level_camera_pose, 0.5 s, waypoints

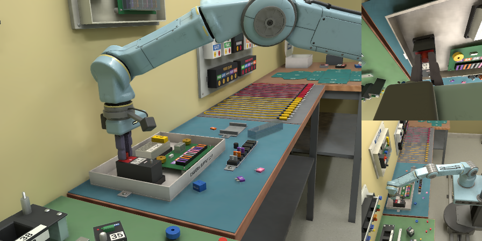R -148 274 724, -1 100 0, 47 0 88, 12. Base. Camera 342, -2 27 96, 100 6 0
R463569431499600500547500588012 B500500500

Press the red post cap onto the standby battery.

R463573431499600500547500588000
